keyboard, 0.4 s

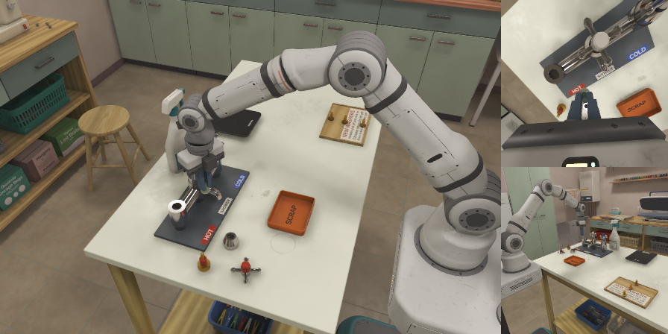R -133 738 774, -1 100 1, 75 0 66, 9. Base. Camera 900, -1 66 75, 100 1 0

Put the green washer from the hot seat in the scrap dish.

> d84 f25 w20 e7 x2
